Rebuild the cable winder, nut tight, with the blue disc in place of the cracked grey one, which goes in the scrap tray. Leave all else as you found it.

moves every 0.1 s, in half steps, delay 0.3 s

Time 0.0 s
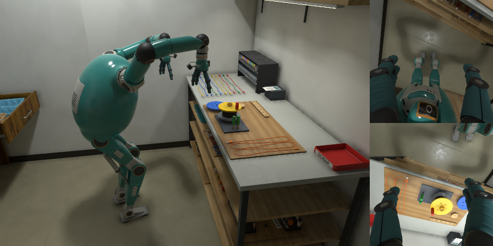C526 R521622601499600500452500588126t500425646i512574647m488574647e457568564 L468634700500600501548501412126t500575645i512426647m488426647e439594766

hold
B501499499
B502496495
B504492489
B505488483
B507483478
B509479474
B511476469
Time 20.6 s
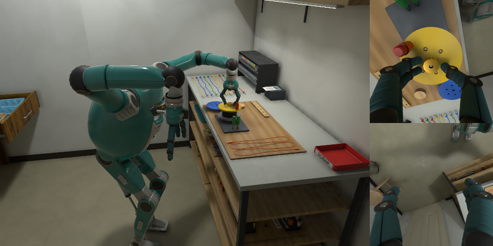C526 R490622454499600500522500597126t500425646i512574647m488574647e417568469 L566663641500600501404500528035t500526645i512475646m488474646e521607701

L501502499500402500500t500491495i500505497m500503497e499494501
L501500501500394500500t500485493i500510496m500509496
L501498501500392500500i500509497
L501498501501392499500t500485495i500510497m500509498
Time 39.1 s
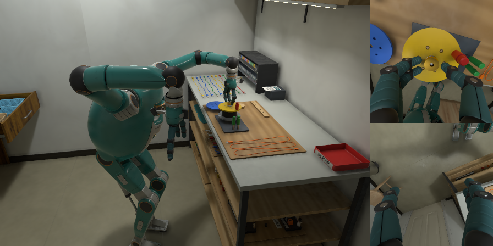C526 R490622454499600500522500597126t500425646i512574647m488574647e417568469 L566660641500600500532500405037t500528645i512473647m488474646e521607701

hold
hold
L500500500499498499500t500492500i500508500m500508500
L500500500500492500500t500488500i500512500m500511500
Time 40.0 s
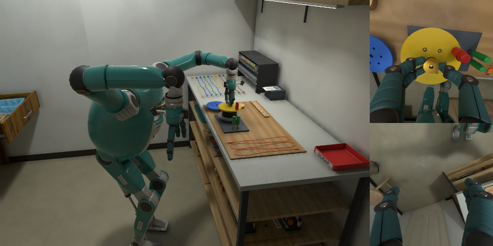C526 R490622454499600500523500597126t500425646i512574647m488574647e417568469 L566662641500600500521500402023t500522646i512481647m488481647e521607701

L500498503501394501500t500484494i500510497m500509497
L500498503501394501500t500485495
L499498501500394500500e500490497
L499496501500394500500
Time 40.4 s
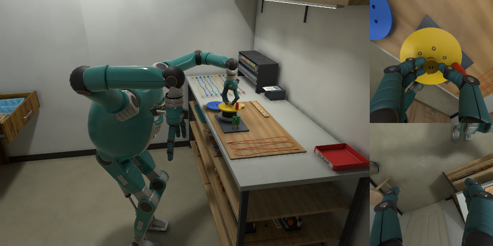C526 R490623454499600500523500597126t500425646i512574647m488574647e418568469 L566662641500600500577500437022t500521644i512481645m488482645e521607701

L499496501500394500500
L499498501501394501500
L499496501501394501500
L499496501500394500500
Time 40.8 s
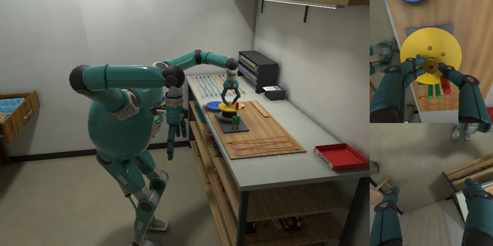C526 R491622454499600500523500597126t500425646i512574647m488574647e417567469 L566662641500600500600500510022t500521645i512481646m488482645e521606701

L500496500500402500500
L500498500500438500500
L500498500500476500500
hold
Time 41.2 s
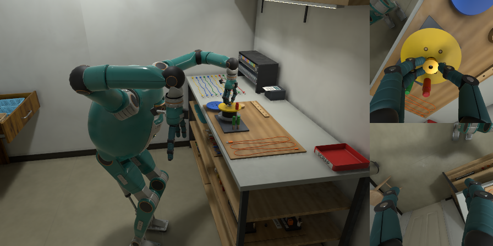C526 R491623454499600500522500597126t500425646i512574647m488574647e417567469 L566662641499600501564500577022t500520645i512480646m488482645e521606700

hold
L499488499
L501472499
L509448495500506500500
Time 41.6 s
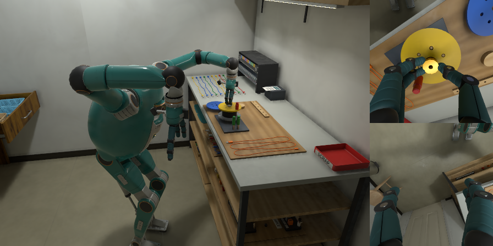C526 R490622454499600500522500597126t500425646i512574647m488574647e417567469 L566661641499600501539500592022t500520645i512480646m488482645e521606700

L522434486500514500500e518478476
L550450469500528500500e538490453
L576480454500542500500e554506431
L591504446500550500500e559514416
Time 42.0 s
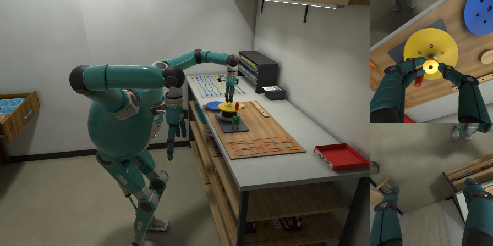C526 R490622454499600500522500597126t500425646i512574647m488574647e417567469 L566655641499600501541500591022t500520645i512480646m488482645e521604700

L593520445499550499500
L587544447499548499500
L578564455500542497500
L560586465500532497500
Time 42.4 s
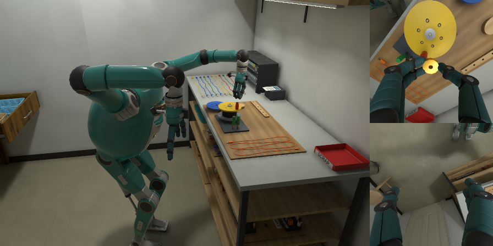C526 R490622454499600500523500597126t500425646i512574647m488574647e417568469 L581649632499600500564500576022t500520645i512480646m488482645e531604686

L541602477500522497500
L523608490500512497500
L510600496
L503584500499502499500
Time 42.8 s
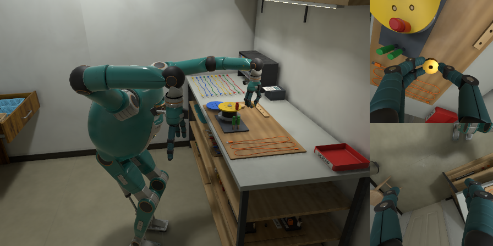C526 R490622454499600500522500597126t500425646i512574647m488574647e417568469 L597662622499600500584501553022t500520645i512480646m488482645e539610669

L500564500
L500542500
L500528500
L500514500
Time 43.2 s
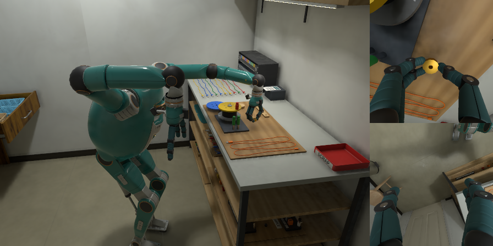C526 R490622454499600500522500597126t500425646i512574647m488574647e417568469 L600683620500600500588500548022t500520645i512480646m488482645e540621665

L500506500
hold
hold
L500502500500498500500t500493498i500506499m500505499
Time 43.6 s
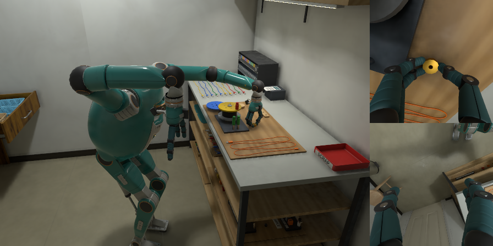C526 R490622454499600500522500597126t500425646i512574647m488574647e417568469 L600690620500600500588500548022t500520645i512480646m488482645e540624665

Lt500499500i500501500m500501500
Lt500502500i500498500m500499500
L500500500t500503500i500497500m500497500
L500490500t500504500i500496500m500496500
L500472500500502500500t500507500i500493500m500493500
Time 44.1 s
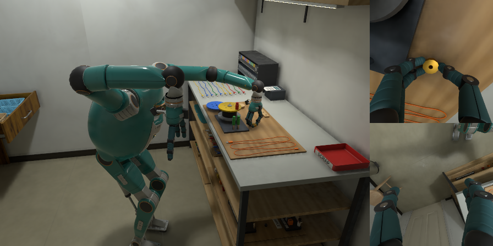C526 R490622454499600500522500597126t500425646i512574647m488574647e417568469 L600690620500600500587500549023t500521645i512480646m488481646e540624665

L500438500t500506500i500494500m500493500
L500408500
L496392501m500497501
L487392506500498500500m500498501
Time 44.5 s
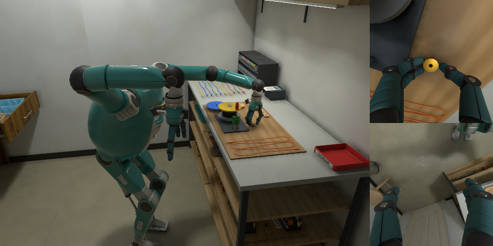C526 R491623454499600500522500597126t500425646i512574647m488574647e417568469 L600687620500600500588500548031t500525645i512476646m488477646e540623665

L471396518500496500500
L453406528501494501500i500499500
L431430540501492501500
L415454549500490500500t500501500
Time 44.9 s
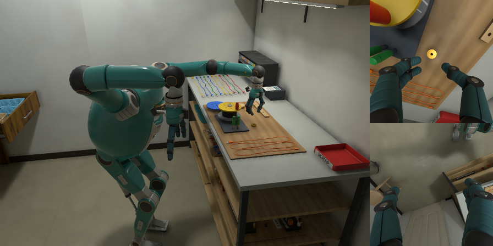C526 R490622454499600500523500597126t500425646i512574647m488574647e417568469 L599666621500600500587500549040t500529645i512472646m488472646e540613667

L407476555499488501500
L406492557500488503500
L416508550500488503500
L432518538500490503500e453484555
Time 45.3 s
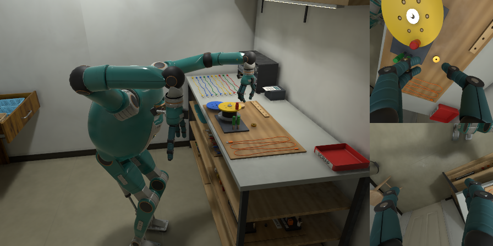C526 R490623454499600500522500597126t500425646i512574647m488574647e417568469 L585650629501600500584499554041t500530645i512471646m488471647e534605682

L460524522e471490531
L485522508e488502513
L499514501
L501502501500500500500
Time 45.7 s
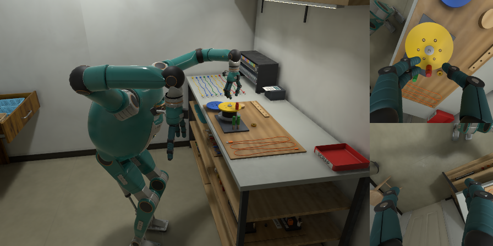C526 R490622454499600500522500597126t500425646i512574647m488574647e417568469 L568650640501600500580499560042t500530645i512471646m488471647e522602698

L500500500
hold
hold
hold
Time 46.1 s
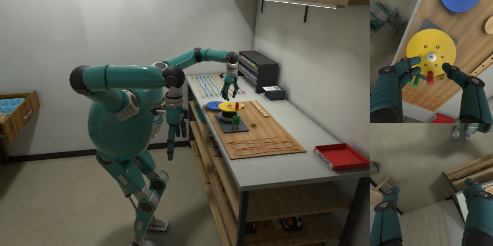C526 R491622454499600500522500597126t500425646i512574647m488574647e417568469 L566653641500600500579500561042t500530645i512471646m488471647e520602700

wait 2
Lt500504501i500496501m500496501
Lt500522503i500478503m500477502
Lt500549496i500454497m500454497
Lt500559485i500440486m500437484
Lt500548480i500450482m500450482
Lt500529482i500467482m500468482
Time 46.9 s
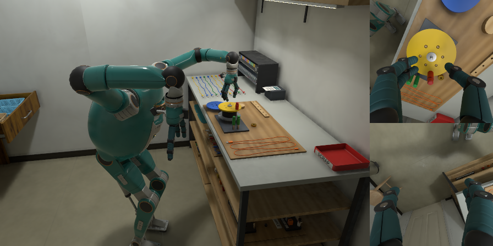C526 R490622454499600500522500597126t500425646i512574647m488574647e417568469 L566653641500600500579500561066t500542648i512459649m488459649e521602700

Lt500511491m500486490
hold
Lt500507494
Li500498499
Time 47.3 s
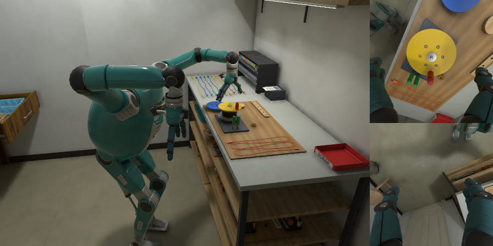C526 R490622454499600500522500597126t500425646i512574647m488574647e417568469 L566653641500600500579500561126t500594632i512402632m488402631e521602700

L500506500t500494506i500510506m500510506
L500516500t500488510i500513509m500513509
L500536500t500488510m500513509
L499560499t500493505i500509506m500510507
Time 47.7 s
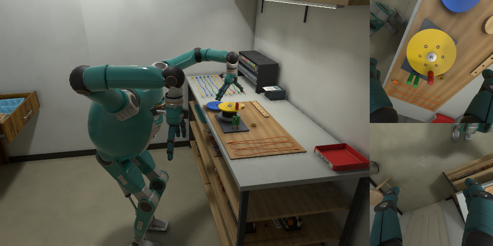C526 R490622454499600500522500597126t500425646i512574647m488574647e417568469 L566653641500600500579500561126t500602626i512398629m488398629e521602700

L499566499t500494504m500507504
L500554500t500495503i500507504m500506503
L500534500t500497502i500502501m500502501
L500518500t500496502i500505502m500504502
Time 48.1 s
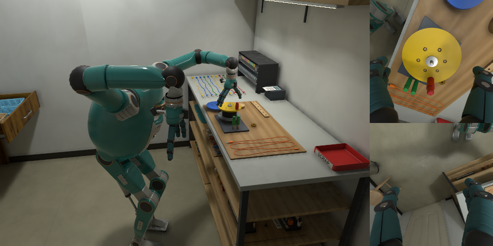C526 R490622454499600500522500597126t500425646i512574647m488574647e417568469 L565663641500600500579500561126t500589636i512412639m488413639e521605701

Lt500500501i500499500m500499500
L500502500i500499499
Lt500501500i500498499
hold
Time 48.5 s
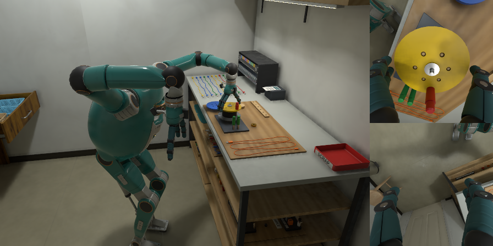C526 R490622454499600500522500597126t500425646i512574647m488574647e417568469 L565669641500600500579500561126t500585639i512418641m488417641e521608701

hold
Lt500489506i500508505m500510506
Lt500486506i500512506m500514506
Lt500487505i500512505m500514505
Lt500499500i500499500m500501500
Lt500495502i500502501m500504502
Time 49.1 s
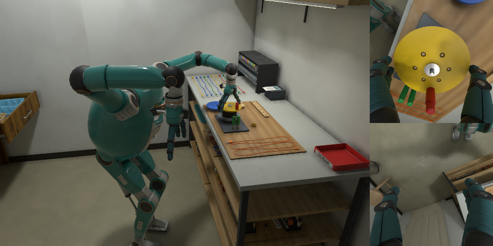C526 R490622454499600500522500597126t500425646i512574647m488574647e417568469 L565669640500600500579500561126t500581642i512419643m488419643e521608701

Lt500488505i500508503m500509504
Lt500483506i500513504m500513505
hold
Lt500479507i500515505m500517506
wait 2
L500488500i500514505
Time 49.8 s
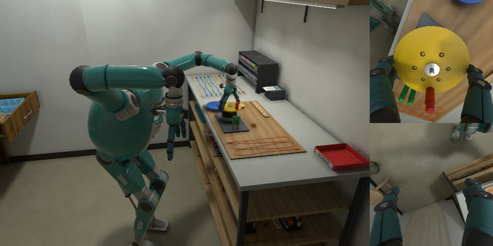C526 R490622454499600500523500597126t500425646i512574647m488574647e417568469 L566669641500600500579500561126t500578644i512424645m488424645e521608701

L501472501
L502444506
L507426517500498500500
L523442547500496500500
L539472577500494500500
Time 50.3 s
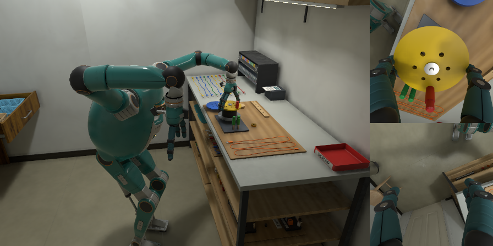C526 R491622454499600500522500597126t500425646i512574647m488574647e418568469 L566665641500600500579500561126t500577644i512424645m488425646e521607701

L549492598500492500500
L553498602501492499500
L553500602501492499500
L552500604501490499500
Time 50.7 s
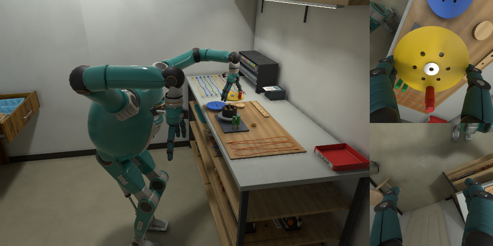C526 R490622454499600500523500597126t500425646i512574647m488574647e417568469 L572655653500600500577500564126t500577644i512424645m488424646e518603703

L552506604501490499500e501500501
L551518599500492500500e509504492
L544544586500494500500
L536572567501494499500
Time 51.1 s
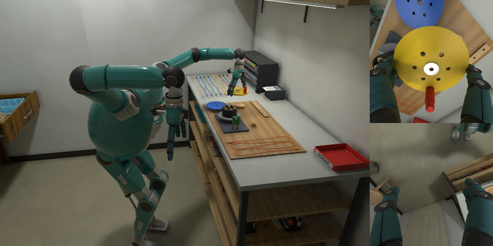C526 R490622454499600500522500597126t500425646i512574647m488574647e417568469 L584656675500600500573500569126t500577644i512424645m488424646e515604705

L523594541
L512600519
L504588507
L500568500
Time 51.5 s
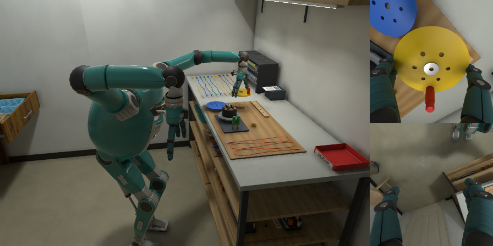C526 R491622454499600500522500597126t500425646i512574647m488574647e417568469 L593667692499600500569500572126t500577644i512424645m488424646e518607703

L500544497
L500528497
L500514500
L500506500
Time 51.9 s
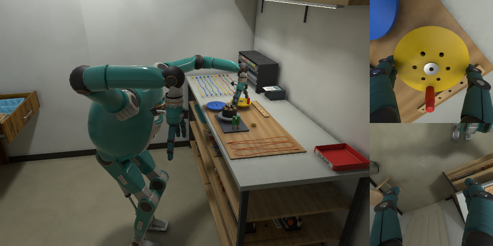C526 R491622454499600500522500597126t500425646i512574647m488574647e417568469 L593685693500600500569500572126t500577644i512424645m488424646e520615703

hold
hold
L500500500t500484505i500511504m500512504
Lt500495502i500504501m500504501
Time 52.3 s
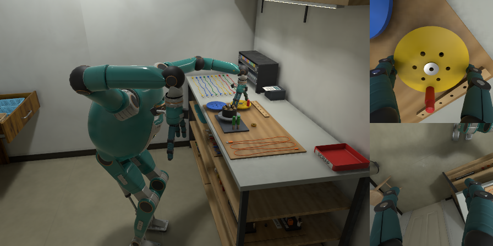C526 R490622454499600500523500597126t500425646i512574647m488574647e417568469 L593688693500600500569500572126t500577644i512424645m488424646e520616702

L500500500500502500500t500501500i500499500m500499500
L500498500t500502499i500498500m500498499
L500488500500500500500t500503498i500497499m500497498
L500472500500498500500t500503498i500497498m500496498
L500440500t500505497i500495497m500495497
L499410499t500503498i500496497m500497498
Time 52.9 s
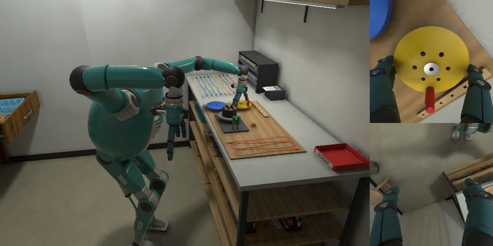C526 R490622454499600500522500597126t500425646i512574647m488574647e417568469 L593688693500600500570500571126t500580643i512422645m488422645e520616702

L495396491500502500500t500501499m500499499
L487396479500506500500i500500499
L476416452500514500500
L463440428500524500500i500500501
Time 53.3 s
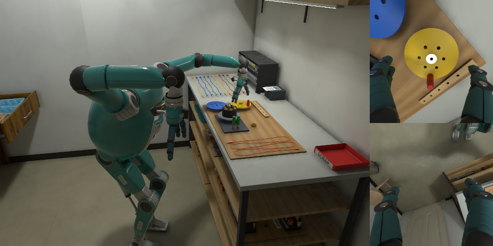C526 R490622454499600500522500597126t500425646i512574647m488574647e417568469 L593673693500600500569500572126t500584640i512418642m488418642e519612703

L454470409499530501500
L451490402499532501500
L449500401500532503500i500501500
L451500402501532501500e506494495
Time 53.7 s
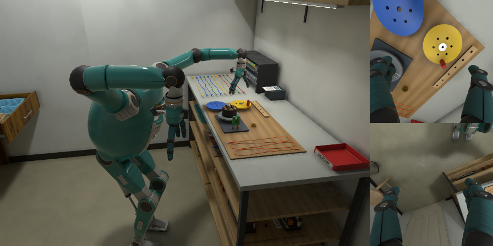C526 R490622454499600500522500597126t500425646i512574647m488574647e417568469 L587657681501600500578499562126t500584640i512417642m488418642e516604705

L451500399499532501500e510494491
L449500401499530501500
L454504409499528501500
L461502423499526501500
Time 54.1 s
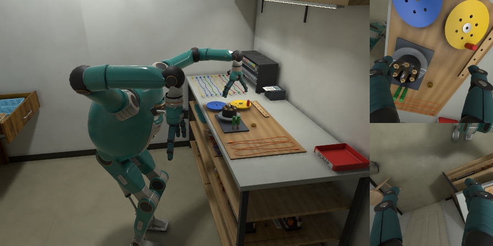C526 R490622454499600500523500597126t500425646i512574647m488574647e417568469 L576656660501600501591499542126t500584640i512418642m488418642e516603705

L476508452499516501500
L490512480500506500500
L498510494500502500500
hold
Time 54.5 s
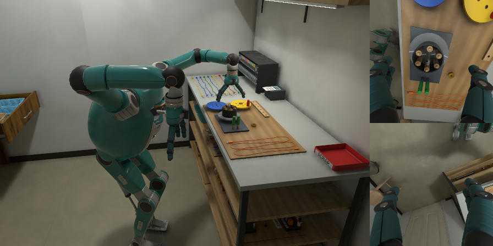C526 R490622454499600500522500597126t500425646i512574647m488574647e417568469 L566657642500600500597500523126t500584640i512418642m488418642e520604701

hold
hold
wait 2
L500506500t500493505i500507505m500508505
L500514500t500489505i500511505m500511505
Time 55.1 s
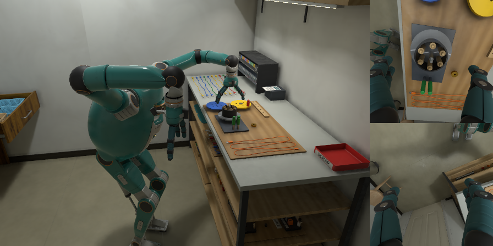C526 R490622454499600500522500597126t500425646i512574647m488574647e417568469 L566658641500600500598500521126t500584640i512418642m488418642e521605701

L497532500t500488504i500512504m500512504
L497548500t500490502i500513502m500512502
L497552500t500496500i500513500m500512500
L500546500i500504500m500504500
L500534500t500497500i500504500m500503500
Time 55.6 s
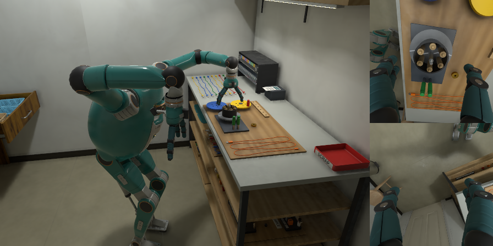C526 R490622454499600500522500597126t500425646i512574647m488574647e417568469 L566661641500600500598500521126t500574645i512427646m488428646e521606701

L500524500t500494501i500501500
L499512499t500496502i500505501m500505501
L500506500t500499500i500502500m500502500
Lt500496499m500502499
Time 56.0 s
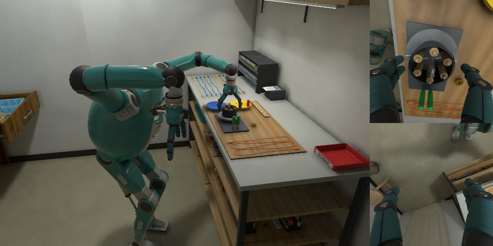C526 R490622454499600500522500597126t500425646i512574647m488574647e417568469 L565671641500600500598500521115t500569645i512437647m488437647e521609701

Lm500500499
Lt500497500i500502500m500501500
Lt500491502i500508501m500508501
Lt500497500i500503500m500504500
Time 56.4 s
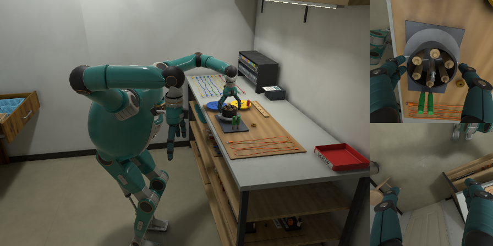C526 R490622454499600500522500597126t500425646i512574647m488574647e417568469 L565673641500600500598500521107t500564646i512441647m488440647e521610701

Lt500490499i500509499m500511499
Li500509499m500509499
Lt500492499i500503499m500504499
Lt500504500m500501500
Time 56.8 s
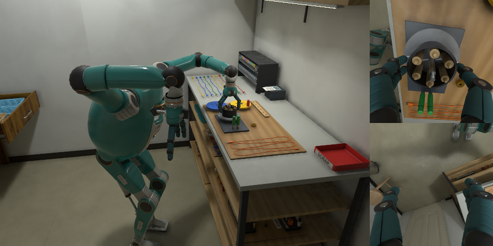C526 R490622454499600500522500597126t500425646i512574647m488574647e417568469 L565673641500600500598500521094t500557647i512445648m488445647e521610701

Lt500499501i500503501m500505501
Lt500493501i500509501m500510501
Lt500487500i500511500m500512500
Lt500488500m500510500
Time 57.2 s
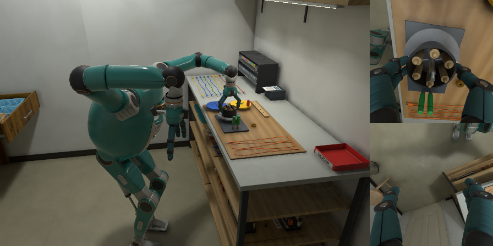C526 R490622454499600500522500597126t500425646i512574647m488574647e417568469 L565673641500600500598500521087t500553645i512449646m488449646e521610701

Lt500485499i500512499m500513499
Lt500485500
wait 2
L500490500
L500474500
L500444500
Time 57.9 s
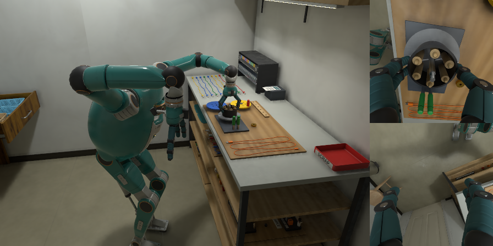C526 R490622454499600500522500597126t500425646i512574647m488574647e417568469 L565673641500600500598500521084t500554645i512453647m488453646e521610701

L501418499499502501500e497466500
L510410502499506501500
L525422507500514500500
L556448515500530500500
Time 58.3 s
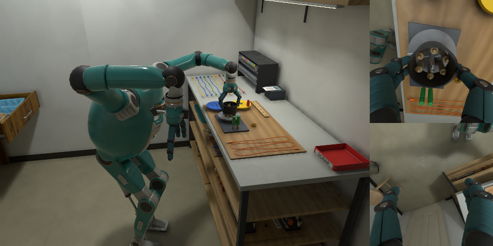C526 R491622454499600500523500597126t500425646i512574647m488574647e417568469 L565665641500600500598500521084t500554645i512453647m488453646e520608701

L582480521500544500500
L599498524500550500500
L603504526501552499500
L598520526501552499500
